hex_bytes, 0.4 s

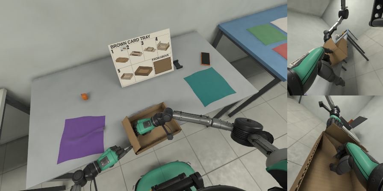R -50 779 202, -27 96 -7, -92 -28 -28, 28, tips 17 27 123, 21 70 125, 4 69 125, -12 70 122, -27 72 109. L -138 771 99, 44 79 42, -69 60 -41, 76, tips 15 12 123, 15 -113 120, 6 -44 74, -10 -40 66, -21 -39 59. Base. Camera 1601, -3 86 51, 100 4 0

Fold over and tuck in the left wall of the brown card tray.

8008008008008008007618008008008008008008008008008008008008008008007E385F765800800800643800800800800800800800800800800800800800800800800800800
